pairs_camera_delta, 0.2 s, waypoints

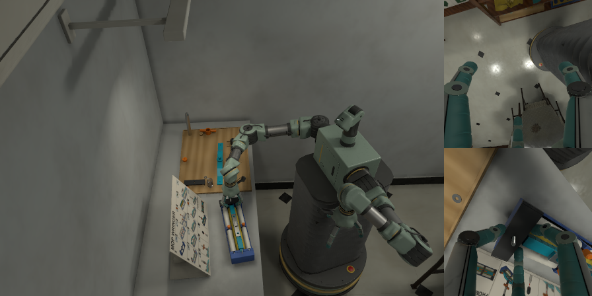R 49 285 1908, 5 72 69, 18 68 -72, 48, tips 0 -32 147, 28 17 147, -26 17 147. L 475 337 1456, 6 70 71, -29 -67 68, 142, tips 0 82 147, 71 -41 147, -71 -41 147. Base. Camera 1624, -6 -70 -71

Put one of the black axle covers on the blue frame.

R: position x=+0 y=-1 z=+0 grip=+2 thumb thumb_x=+0 thumb_y=-2 thumb_z=+0 index index_x=+1 index_y=+1 index_z=+0 middle middle_x=-1 middle_y=+1 middle_z=+0 | L: position x=+0 y=+0 z=+0 | base forward=+0 left=+0 turn_left=+0.0
